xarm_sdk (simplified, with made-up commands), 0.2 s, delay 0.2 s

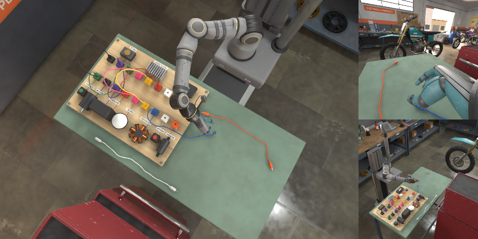R 510 86 91, -46 49 -74, 73 69 0, 16, tips 13 19 104, 13 60 105, 5 37 62. Base. Camera 787 75 1159, -20 -12 -97, -53 85 0
arm.set_servo_cartesian([510.2, 86.0, 91.1, 180.0, -41.9, 133.5])
arm.set_gripper_position(173)
arm.move_thumb(12.8, 19.5, 104.1)
arm.move_index(13.0, 60.2, 105.2)
arm.move_middle(5.3, 36.7, 62.0)
base.move(0.0, 0.0, 0.0)

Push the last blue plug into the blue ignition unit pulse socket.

arm.set_servo_cartesian([534.4, 86.0, 97.8, 179.7, -41.8, 133.5])
arm.set_gripper_position(175)
arm.move_thumb(12.6, 19.5, 104.1)
arm.move_index(13.0, 59.9, 105.2)
arm.move_middle(5.3, 36.9, 61.8)
base.move(0.0, -0.1, 0.0)
